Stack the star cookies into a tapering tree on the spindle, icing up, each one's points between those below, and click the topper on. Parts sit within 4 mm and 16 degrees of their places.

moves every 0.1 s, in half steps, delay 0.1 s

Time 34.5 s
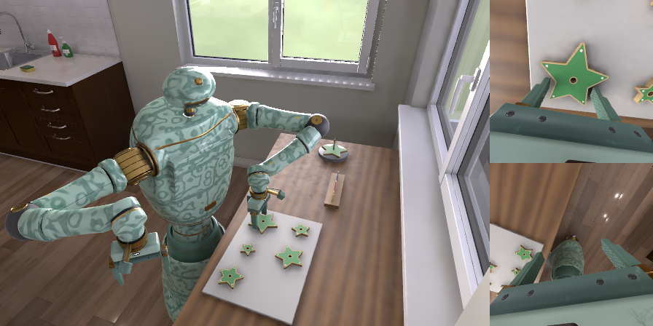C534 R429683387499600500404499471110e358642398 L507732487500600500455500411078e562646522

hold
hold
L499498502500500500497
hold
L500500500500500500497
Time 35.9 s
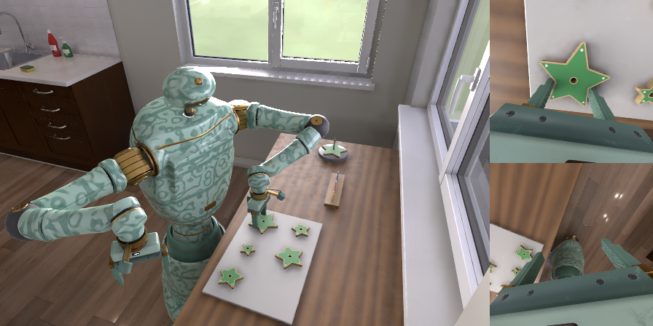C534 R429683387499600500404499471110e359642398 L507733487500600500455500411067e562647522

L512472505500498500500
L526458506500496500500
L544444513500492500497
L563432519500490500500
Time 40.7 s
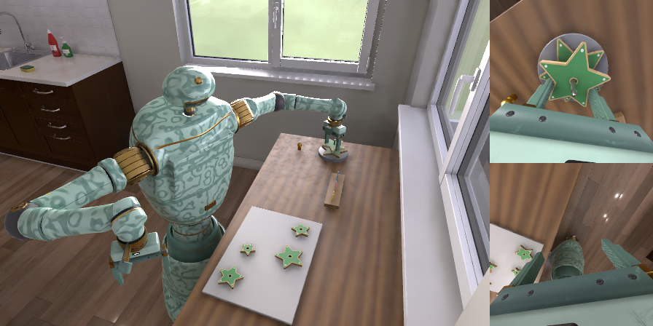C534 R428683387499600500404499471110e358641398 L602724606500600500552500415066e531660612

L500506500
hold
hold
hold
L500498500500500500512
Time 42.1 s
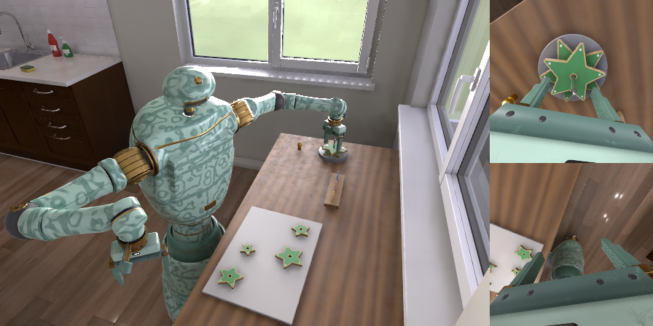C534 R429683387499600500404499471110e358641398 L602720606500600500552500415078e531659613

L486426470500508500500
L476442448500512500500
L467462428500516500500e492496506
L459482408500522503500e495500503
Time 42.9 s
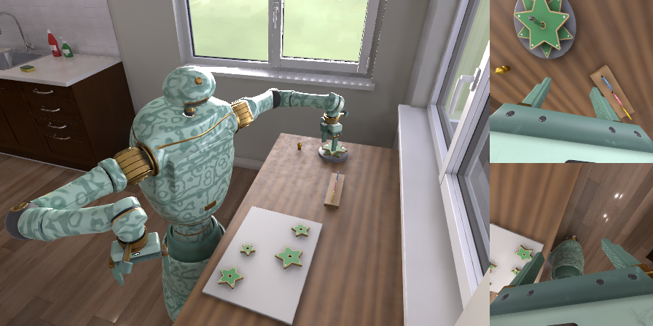C534 R429683387499600500404499471110e358642398 L590705577501600501531501405075e528657615

L451502391499526502500e528484485
L449502390499526502500e535480480
L449500390499526502497e544476472
L449500390499526502500
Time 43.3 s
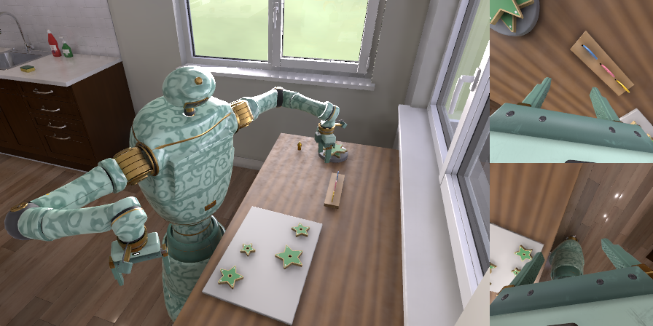C534 R429683387499600500404499471110e358642398 L579705555501600501513501401074e533654612

L449502390499526502500
L451500391497526500500
L448500391497526500500
L448500391499526502500
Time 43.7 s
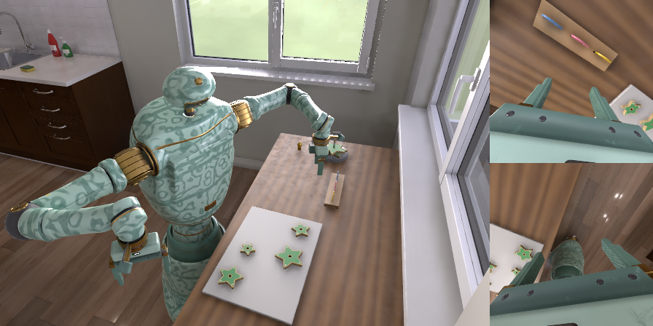C534 R429683387499600500404499471110e359642398 L570706533501600501494501400072e545647603

L449500390499526502500e564450408
L449500390499526502500e558450397
L449498392499526502500e548456389
L448500391499526502500e541466383
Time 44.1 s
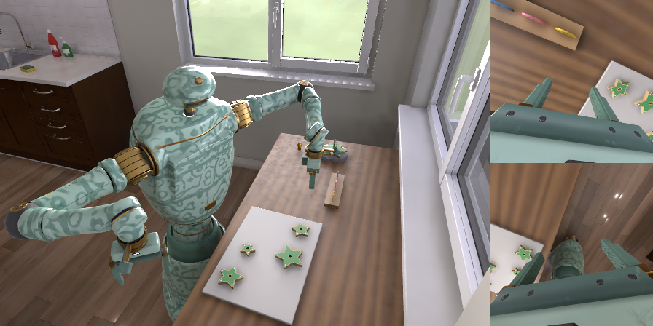C534 R429683387499600500404499471110e359642398 L559706510501600501476501403072e558637584

L449500390497526500497e530470377
L449502390497526500500
L448504391499526502500
L449508392499526502500
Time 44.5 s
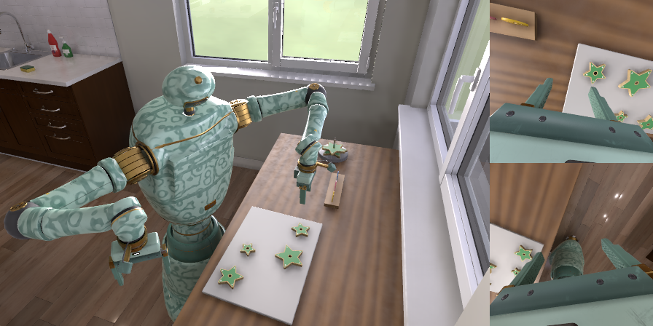C534 R429683387499600500404499471110e358641398 L549706488501600501458501409069e565631558

L449512392499526502500
L450522395497526500500
L453532398497524500500
L456544403497522500500
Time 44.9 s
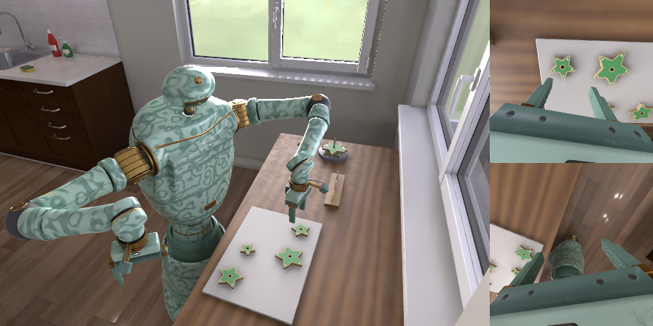C534 R429683387499600500404499471110e358641398 L539710466500600501443501418069e564631533

L458552410499522502500
L465554424499518502500
L470548439498514499500
L479536459498510499500
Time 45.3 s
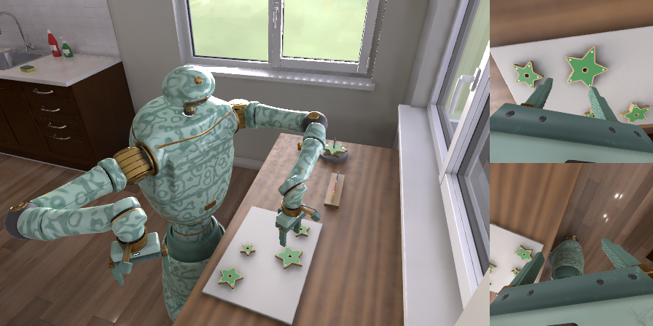C534 R429683387499600500404499471110e358641398 L532720449499600501432500427069e558639513

L488524474498508499500
hold
L498502496
hold
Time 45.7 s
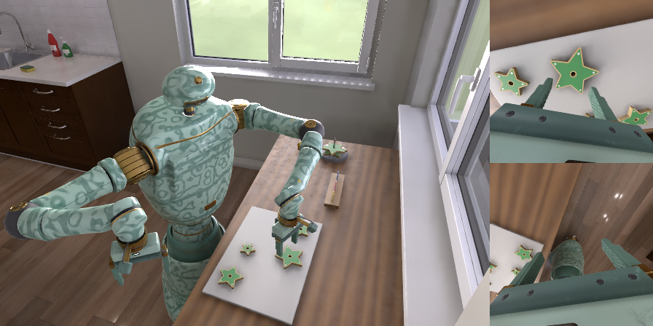C534 R429683387499600500404499471110e358641398 L529724444500600501428501430069e555644507

hold
L500514500
L501528498
L501532498
L500526500
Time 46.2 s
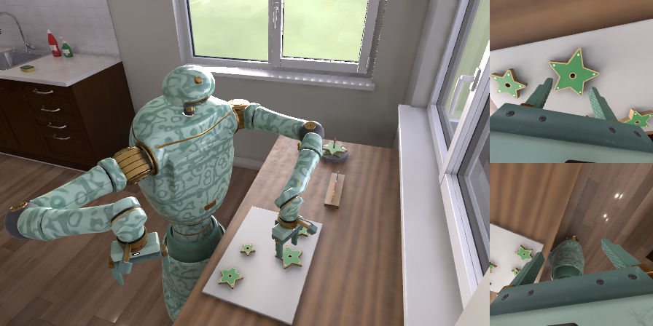C534 R428683387499600500404499471110e358641398 L529727444500600501429500430069e554646506

L500520503
L499514502
L500510500
L500506500
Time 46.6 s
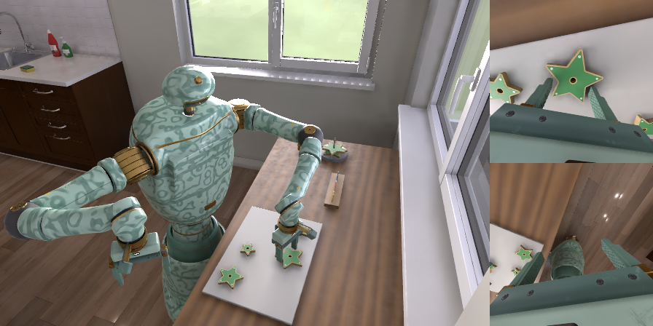C534 R429683387499600500404499471110e358641398 L529732444500600501429500430069e554649506

hold
hold
L499500502
hold
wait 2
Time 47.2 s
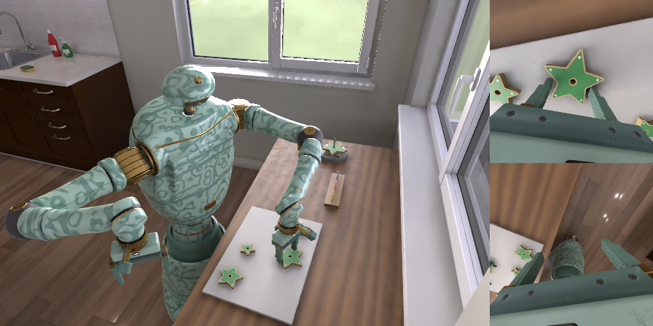C534 R429683387499600500404499471110e358641398 L529733444500600500429500430069e554650506

L500498500499498502497
hold
L499500502500500500497
L499500502
L500500500500500500497
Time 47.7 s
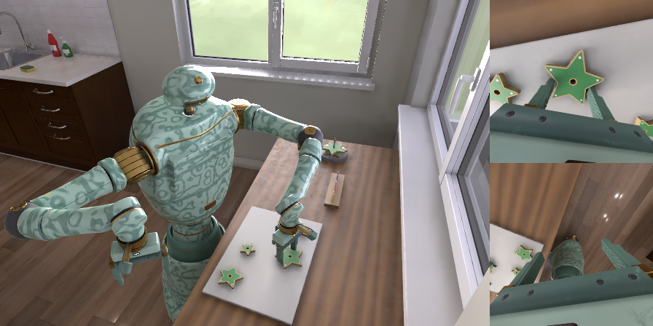C534 R429683387499600500404499471110e358641398 L529733444500600500429500430063e554650506

hold
L502498501500500500497
hold
L499498502498500499497
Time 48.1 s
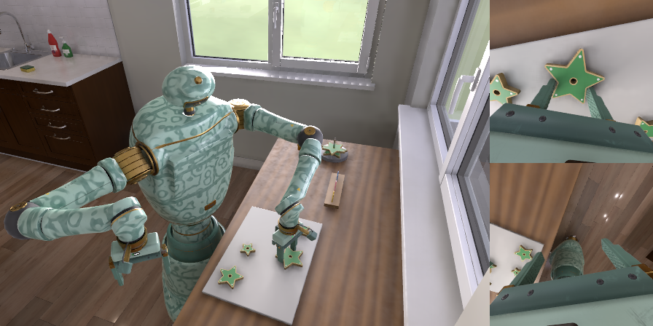C534 R429683387499600500404499471110e358641398 L530733444500600500429500430059e554650506

hold
L500492503500500500500
L502478504
L506456515500498500500
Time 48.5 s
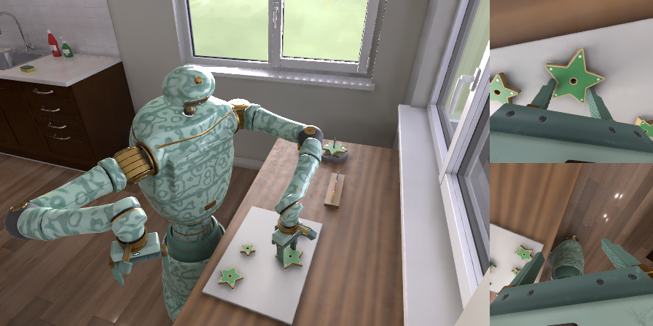C534 R429683387499600500404499471110e358641398 L530732444500600500429500430059e554649506

L512432529500496500497
L518416544500494500500
L524410559500494500500
L529412571502492501500
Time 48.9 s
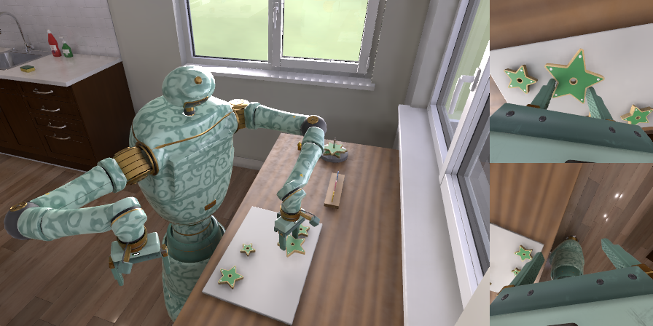C534 R429683387499600500404500471110e358641398 L532720449500600500431500428059e558640513

L534418578502490501500
L537428583502490501500
L539440593503488500500
L543452598503488500500
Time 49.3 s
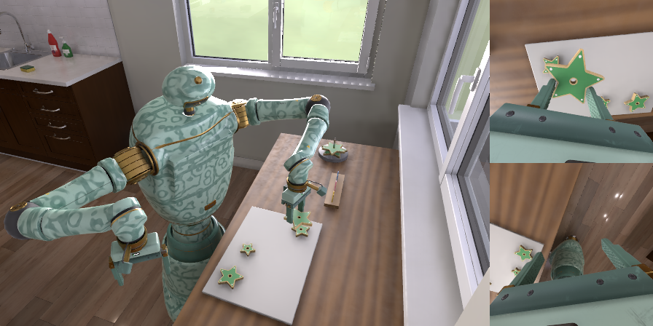C534 R429683387499600500404500471110e358641398 L539703465500600499435499424059e563629531

L545460603500488500500
L545468605500486500500
L546474607503486500500
L548480608503486500500
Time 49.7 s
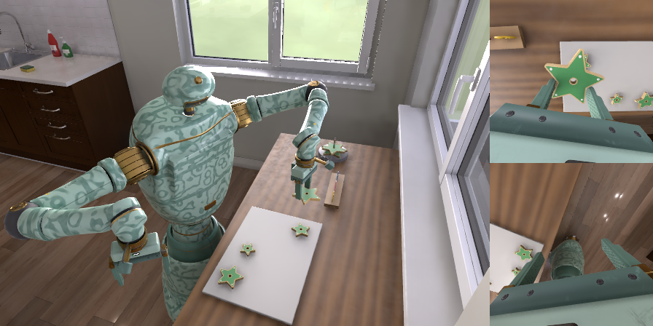C534 R429683387499600500404500471110e358641398 L548694485500600499443499418059e564626555

L549484609503486500500
L548488611503486500500
L548492611503486500500
L547496609503486500500
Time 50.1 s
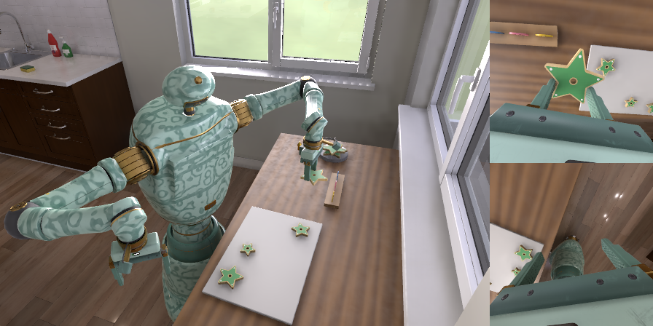C534 R429683387500600500404500471110e358641398 L558691507500600499451499413059e559631580

L547498609503486500500
L548500611502486501500
L548502611500486500500
L550506612501486498500e441560558
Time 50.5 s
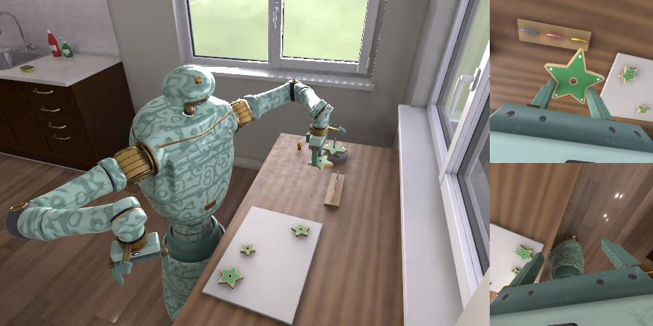C534 R429683387500600500404500471110e358641398 L567690530500600499460499408059e548642599

L548508611503486500500e447558544
L547512609503486500500
L548514611503488500500
L545516611503488500500e461534522
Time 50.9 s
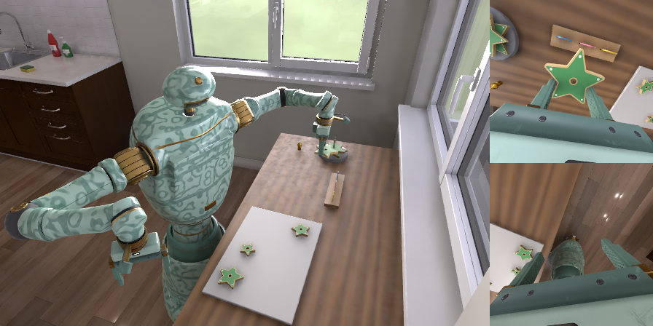C534 R429683387500600500404500471110e358642398 L577691552500600499469499405059e536654610

L547520609503486500500e470532514
L547522609503486500500e473532511
L547524609503486500500e483526504
L545528608501486498500e486516504
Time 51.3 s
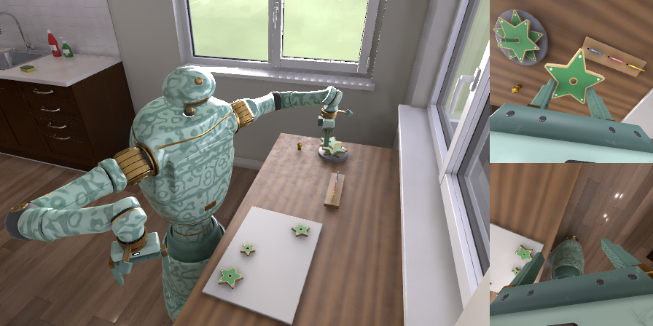C534 R429683387499600500404500471110e358642398 L587695574500600499478499403059e529661613

L546530607501486498500
L545530605501488498500
L542532600503488500500
L534528584503490500500
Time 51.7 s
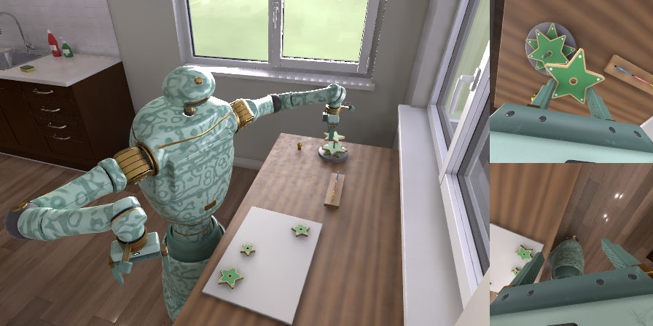C534 R428683387499600500404500471110e358642398 L596701596500600499487499401059e528663613

L525518557501492498500
L514510533
hold
L500500506
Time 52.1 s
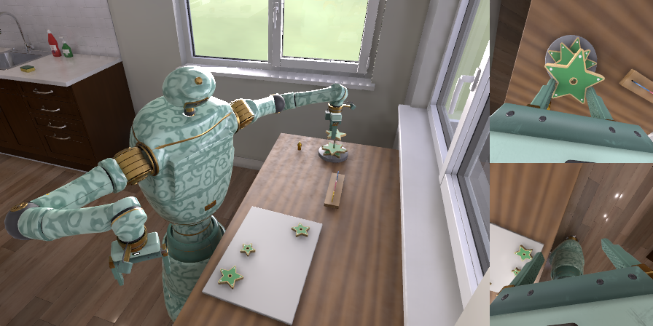C534 R429683387499600500404499471110e358642398 L602706608499600499493499400059e531662612

hold
hold
L502508501
L502516501
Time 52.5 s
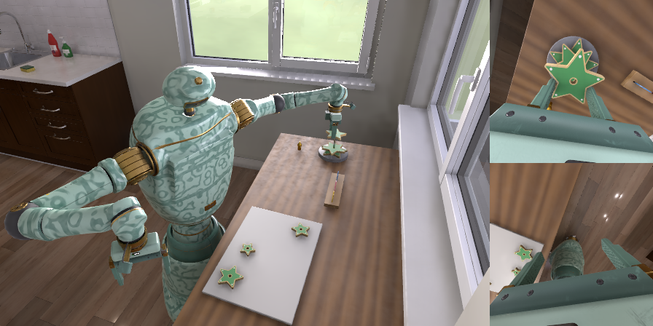C534 R429683387499600500404499471110e358642398 L602706609500600500493500400059e531663612

L502522501
L500528500
L500540500501502498500e495502503
L500550500e499496504
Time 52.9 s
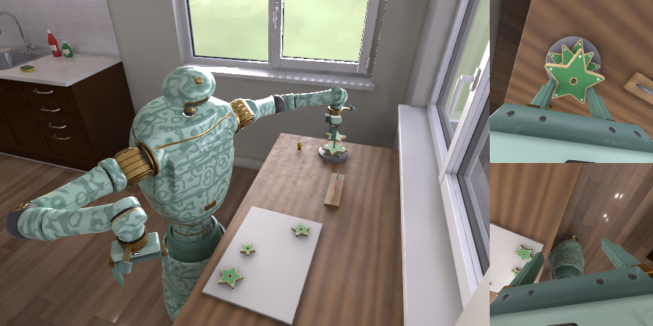C534 R429683387499600500404499471110e358642398 L602711609500600500493500400059e530663612

L500558503e499502502
L502554501e500510497
L500538503e500512497
L502518501
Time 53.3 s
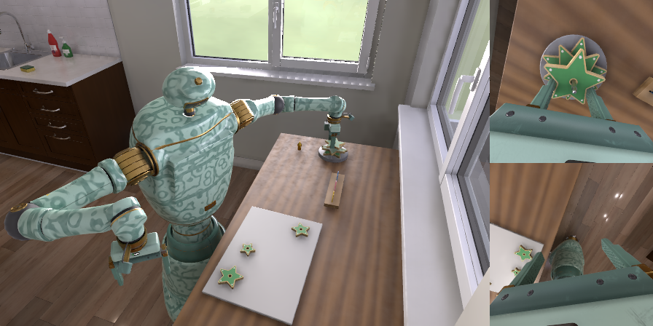C534 R428683387499600500404500471110e358642398 L602722609500600500492500400059e530664612

hold
L502500501
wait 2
L500500500
hold
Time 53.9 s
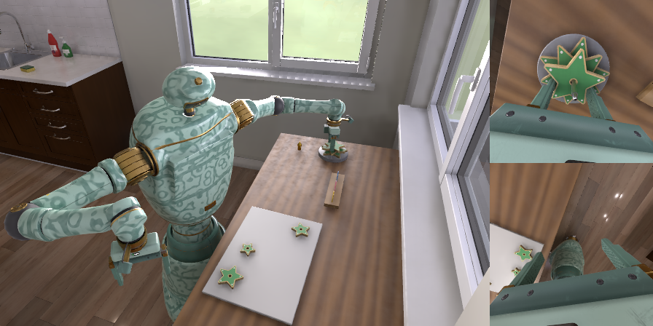C534 R428683387499600500404500471110e358642398 L602724609500600500492500400059e530665612

hold
hold
L500498500500500500512
hold
hold
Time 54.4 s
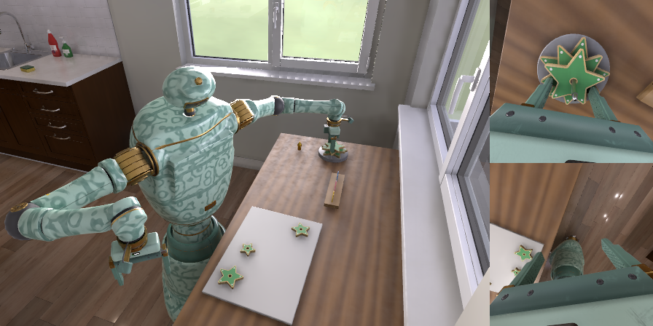C534 R429683387499600500404499471110e358642398 L602724609500600500492500400071e530665612

hold
hold
L499490502
L500476503
L500452500
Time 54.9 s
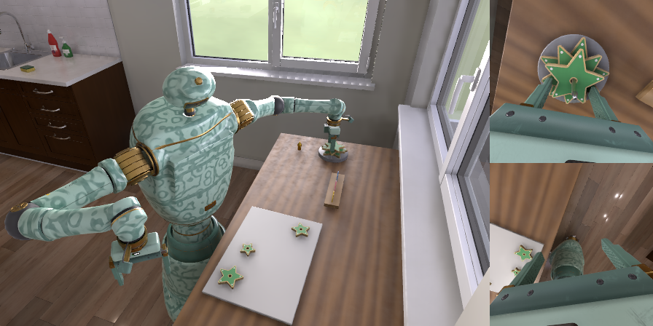C534 R429683387499600500404499471110e358642398 L602723609500600500492500400071e530665612

L498428496
L491422479e498484506
L482434459e495490506
L473458433499502502500e491492508
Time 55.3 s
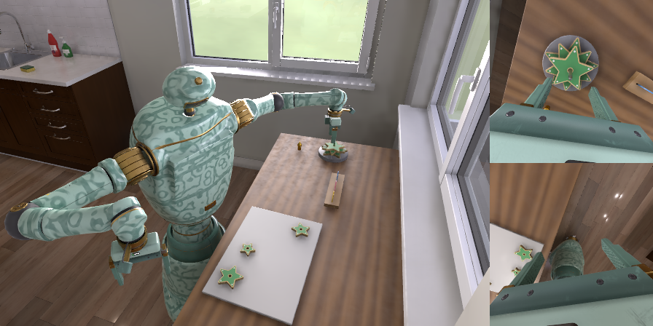C534 R428683387499600500404499471110e358642398 L601709606501600500492500400071e529661613

L464480410499504502500e492496506
L457494396499506502500e493498505
L454500393499508502497e497494503
L452502392499508502500e507490498
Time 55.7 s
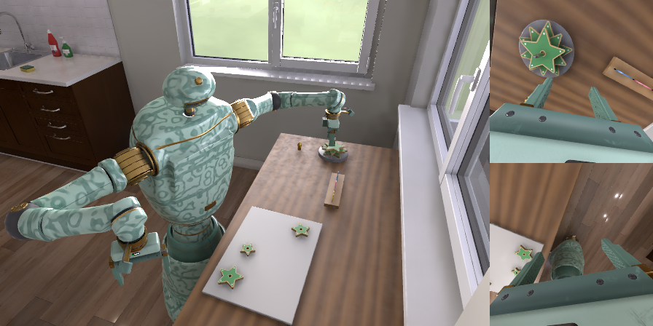C534 R429683387499600500404499471110e359642398 L594705587501600500488500401069e527660615

L451500391499508502500e511488496
L448500391499510502500e522484490
L448502391499510502500e527482486
L446502393499512502500e534480481
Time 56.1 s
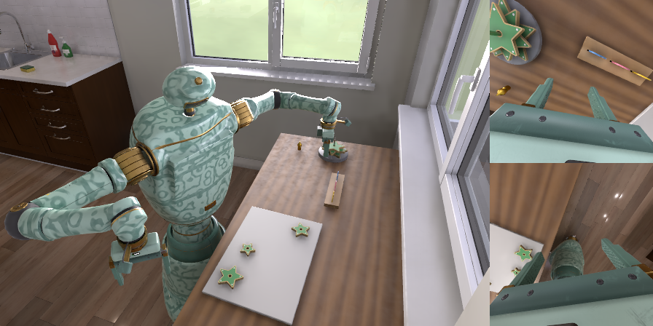C534 R429683387499600500404499471110e359642398 L583705565500600501482501402068e530658614

L445500394497512500500
L442500394497512500500
L442500394499514502497
L441500396499516502500
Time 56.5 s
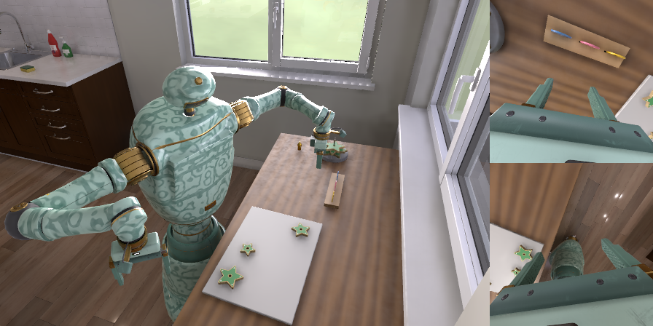C534 R429683387499600500404499471110e359642398 L572705544501600501474501404067e538652609

L438500396499516502500
L437500398499516502500
L437500398499516502500e563448412
L434500398496518502500e558444400
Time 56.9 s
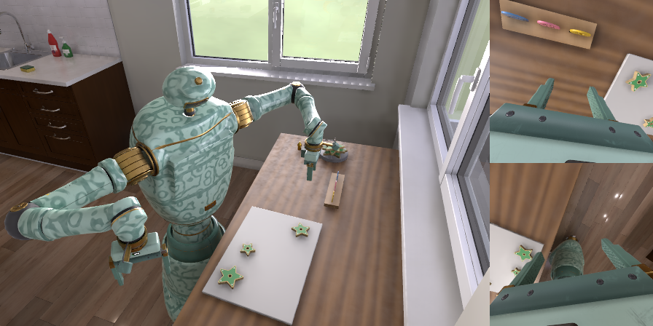C534 R429683387499600500404499471110e359642398 L560705522501600501463501407065e551643596

L433500399497520500500e549450392
L432500401499520502500e542460381
L430500403499520502500e533466376
L429500404499520502500e521468372
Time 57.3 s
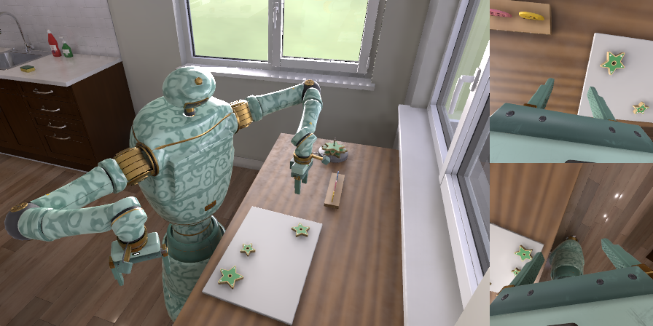C534 R429683387499600500404499471110e359642398 L547705502500600501451501413065e562632572

L427500403497522500500
L426500404499524502500
L425498406499524502500
L424500407499524502500
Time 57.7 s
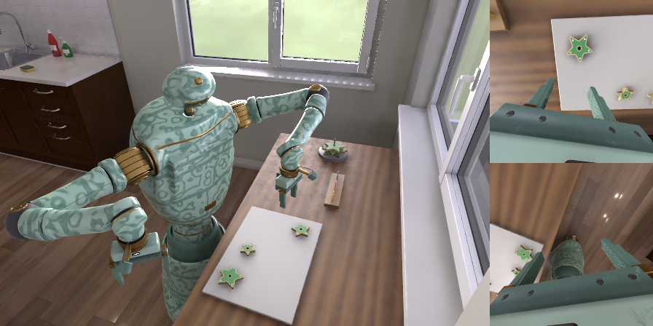C534 R429683387499600500404499471110e359642398 L532706482500600501437501422065e565627545

L424500407497526500500
L422500409497526500500
L421500410499526502500
L420504412499528502500
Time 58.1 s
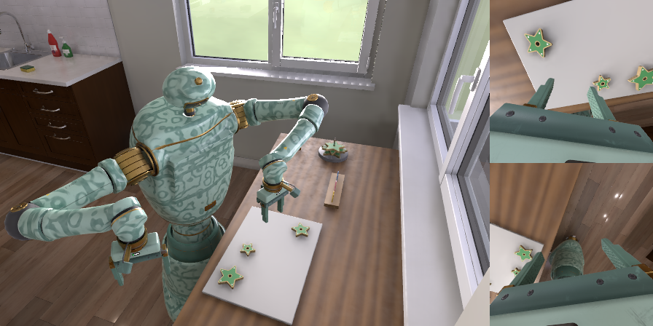C534 R429683387499600500404499471110e359642398 L516706463501600501424501435065e559625520

L420506412499530502500
L423514415497528500500
L422524416497528500500
L425536421497528500500
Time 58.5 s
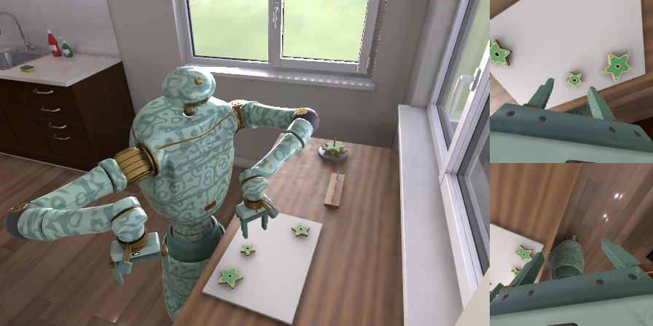C534 R429683387499600500404499471110e359642398 L500708445500600501413500451065e547629499

L427546426498528499500
L432554432498526499500
L439556441497524500500
L456548456497518500500
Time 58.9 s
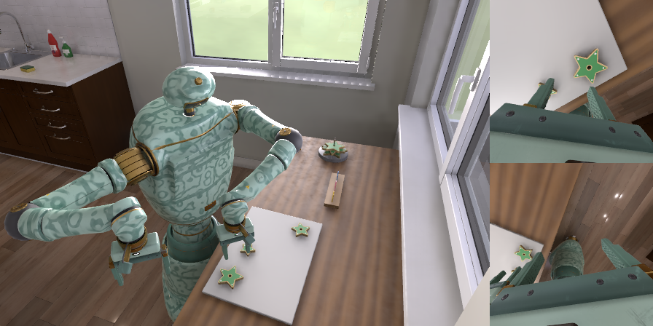C534 R428683387499600500404499471110e359642398 L485718430500600501405501469065e532639483

L472532471497512500500
L487518484
hold
hold
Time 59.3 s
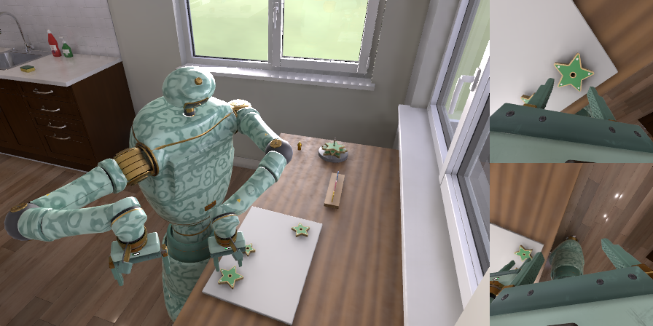C534 R428683387499600500404499471110e359642398 L480724425500600500403500476065e524647478

hold
L500516500
L500530500
L500534500
